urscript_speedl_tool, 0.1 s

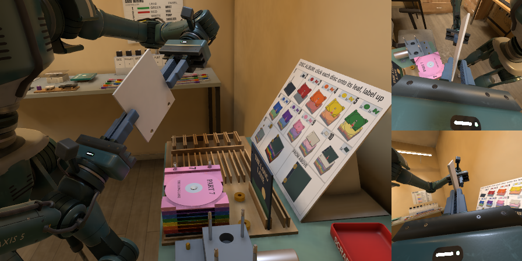R -136 186 527, 44 -51 74, 86 0 -51, 3. L -72 145 636, -45 50 -74, -85 1 52, 18. Base. Camera 421, -2 39 92, 100 5 0

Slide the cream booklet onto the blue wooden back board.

speedl(in_tool([-0.025, 0.040, -0.040, -0.61, 0.18, 0.62]), a=5) # right
rq_move(254) # right
speedl(in_tool([-0.013, -0.020, -0.057, 0.11, -0.26, -0.14]), a=5) # left
rq_move(213) # left
set_base([0.000, 0.000, 0.00])
